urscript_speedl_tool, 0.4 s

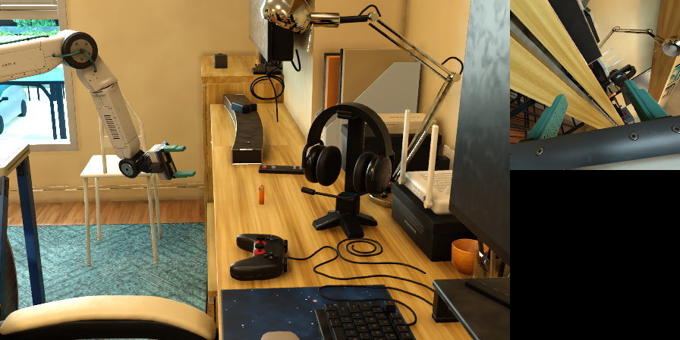R -219 552 1848, 86 -18 -48, -29 -94 -17, 83. Camera 651, 0 30 95, 100 0 0

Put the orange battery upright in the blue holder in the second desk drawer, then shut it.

speedl(in_tool([0.073, -0.202, -0.011, -0.08, 0.36, -0.49]), a=5)
rq_move(63)
